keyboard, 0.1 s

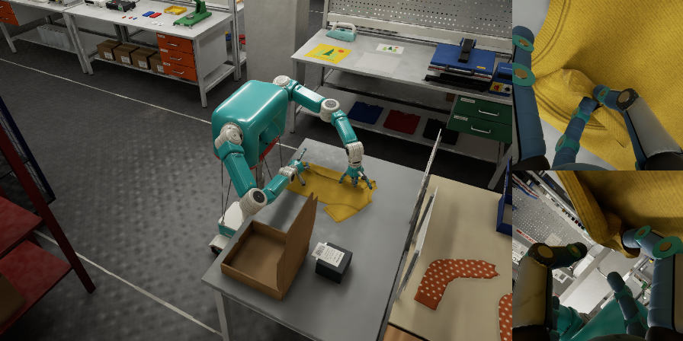R 212 1270 1499, 46 32 83, -87 0 49, 33, tips 0 -23 123, 40 0 123, 0 23 123, -75 0 122. L 462 1287 1340, 15 99 -8, -48 0 -88, 0, tips 0 4 124, 77 0 122, 0 -10 124, -75 0 122. Base. Camera 2131, -2 66 75, 100 3 0

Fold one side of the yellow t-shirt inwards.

R> a3 r4 s10 k3 j2
